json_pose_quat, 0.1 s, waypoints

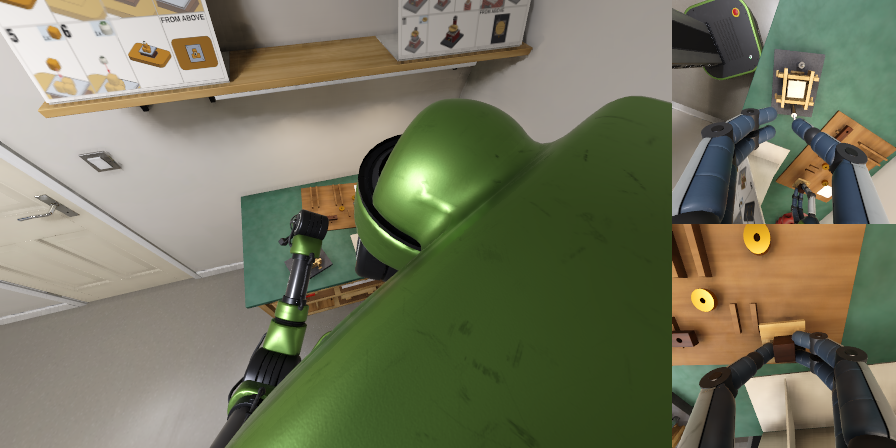R 349 -667 922, 0 0 -100, -67 -75 0, 17, tips 0 -17 145, 12 17 147, -12 17 146. L 375 -293 1082, -1 0 -100, 94 -33 -1, 16, tips 0 17 146, 12 -16 146, -12 -16 147. Base. Head -54 57. Camera 74 -61 1801, 32 -43 -84, -81 -59 0
{"right": {"position": [0.349, -0.667, 0.922], "rotation": [0.001, -0.934, 0.357, 0.002], "gripper": 0.017, "thumb": [0.000, -0.017, 0.145], "index": [0.012, 0.017, 0.147], "middle": [-0.012, 0.017, 0.146]}, "left": {"position": [0.375, -0.293, 1.082], "rotation": [0.003, -0.815, -0.579, 0.002], "gripper": 0.016, "thumb": [0.000, 0.017, 0.146], "index": [0.012, -0.016, 0.146], "middle": [-0.012, -0.016, 0.147]}, "base": [0.000, 0.000, 0.000], "head": [-0.936, 1.003]}

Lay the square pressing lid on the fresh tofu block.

{"right": {"position": [0.350, -0.666, 0.922], "rotation": [-0.003, -0.934, 0.357, -0.005], "gripper": 0.002, "thumb": [0.000, -0.007, 0.142], "index": [0.012, 0.008, 0.143], "middle": [-0.012, 0.008, 0.143]}, "left": {"position": [0.376, -0.291, 1.082], "gripper": 0.017}, "base": [-0.008, -0.010, -0.013], "head": [-0.928, 1.003]}
